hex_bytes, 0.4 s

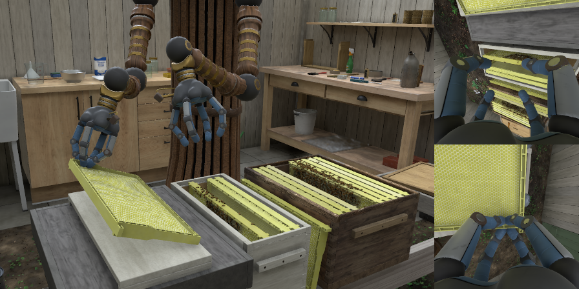R -403 432 1238, -30 86 -41, -95 -21 25, 13, tips 0 -17 177, 12 -4 179, -3 16 176, -17 3 177. L -40 347 1257, 28 91 -31, -92 35 20, 95, tips 0 57 179, 58 0 179, 0 -58 179, -58 0 179. Camera 1319, 1 28 96, 100 -2 0

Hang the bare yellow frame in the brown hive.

81E7D871E69D89B7BEFFF8008008007FC80E8077FD80F8138008008009307C665680080080082F800800800800800800800800800800800800
